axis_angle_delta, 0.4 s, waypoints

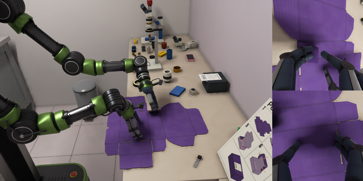R 621 -33 782, 38 -6 -92, -4 -100 4, 95, tips 0 -57 146, 12 55 147, -12 56 147. L 707 74 814, 27 -36 -89, -9 -93 35, 20, tips 0 17 143, 12 -22 145, -12 -19 145. Base. Camera 647 -809 1482, -2 85 -53, 100 -2 -8

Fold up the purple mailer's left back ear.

right position: -0.1 -0.1 -1.4; rotation: -0.55 0.74 0.37 0.5; gripper: 9.5; thumb: 0.0 -0.1 0.0; index: 0.0 0.0 0.0; middle: 0.0 -0.4 0.1
left position: 0.1 -0.2 -0.1; rotation: 0.10 0.99 0.11 1.6; gripper: 3.2; thumb: 0.0 0.8 0.3; index: 0.0 -0.1 0.1; middle: 0.0 -0.6 0.2
base: 0.0 0.0 0.0
